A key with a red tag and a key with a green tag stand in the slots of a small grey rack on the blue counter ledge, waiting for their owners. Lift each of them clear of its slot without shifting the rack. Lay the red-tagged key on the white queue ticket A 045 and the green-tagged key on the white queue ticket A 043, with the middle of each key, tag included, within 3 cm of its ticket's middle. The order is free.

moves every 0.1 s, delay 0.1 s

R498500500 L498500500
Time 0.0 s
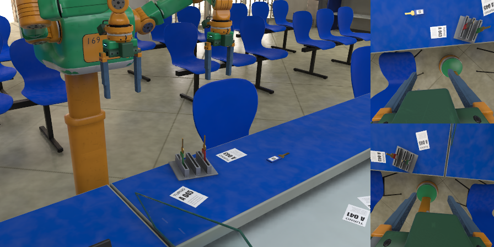C524 R458582484499600500420499440080e407529478 L526588543500600500420500441080e508522591

R498503500 L498502500
R498509501e501510500 L498509501e500509499
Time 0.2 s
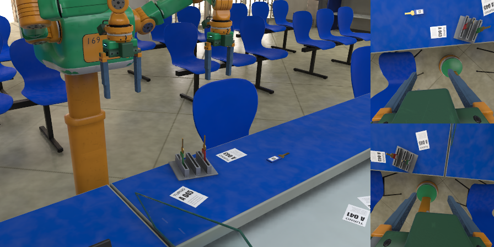C524 R458583484499600500420499440080e407529478 L526588543499600500420499441080e508522591

R499518501e501518500 L499517501e500518499
R499524500e501523500 L499524500e501523498
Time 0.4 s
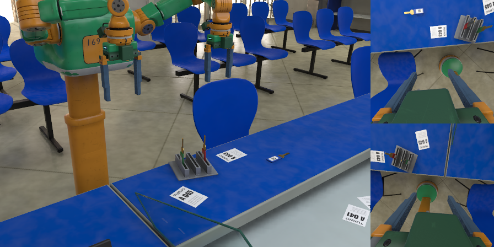C524 R457586484499600500420499440080e407533478 L526592543500600500419499441080e508526591

R499526500e500524499 L499526500e501523498
R498523500e500523500 L498523501e500522499
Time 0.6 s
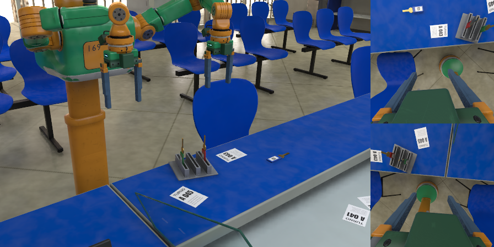C524 R458592484499600500420499440080e407538478 L526598543499600500420499441080e508531591

R498521500e500523500 L498520501e500522499
R498519501e501522501 L498518501e500521499
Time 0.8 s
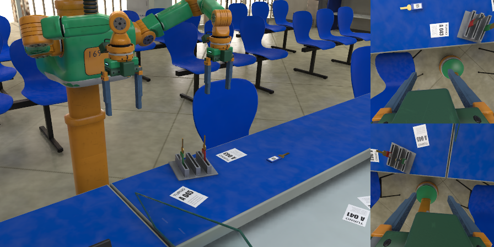C524 R458595484499600500420499440080e407540478 L526601543499600500420499441080e508533591

R498513501e501517501 L498512500e499517498
hold
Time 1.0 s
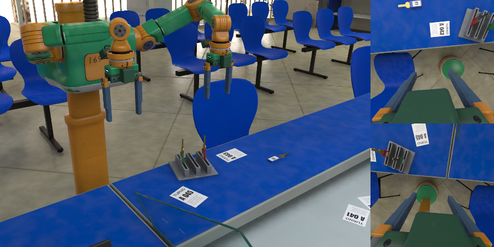C524 R458600484499600500420499440080e407546478 L526605543499600500420499441080e508539591

hold
hold
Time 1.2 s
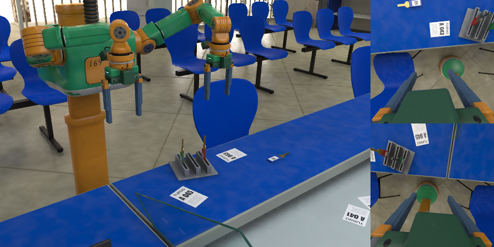C524 R458599484499600500420499440080e407547478 L526605543499600500420499441080e508540591

hold
hold
R508502501501505498464
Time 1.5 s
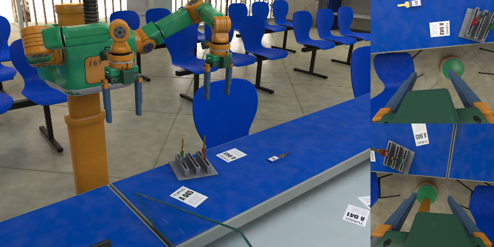C524 R457600484499600500420499440080e407547478 L526605543500600500420499441080e508539591

R517503501503511496500
R522504502505520494500 L499500501
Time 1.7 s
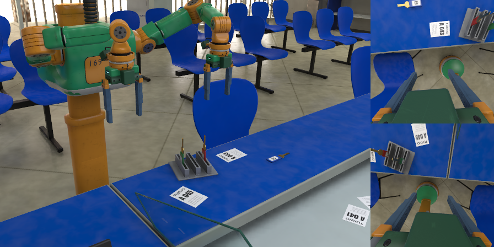C524 R459600484500600500419500442070e408547478 L526605543500600500420499441080e508539591

R525505502508529492500
R530506502511537490500
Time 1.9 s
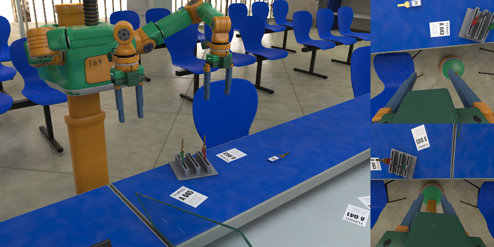C524 R465601485505600505409507458044e411549479 L526605543500600500420500441080e508540591

R534508503513541489500
R536509503514542489500 L498500500
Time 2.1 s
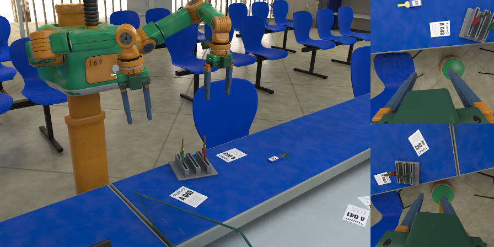C524 R472602485514598511402515485044e412551479 L526605543500600500420500441080e508540591

R538510503516543490500
R538510503518543491500
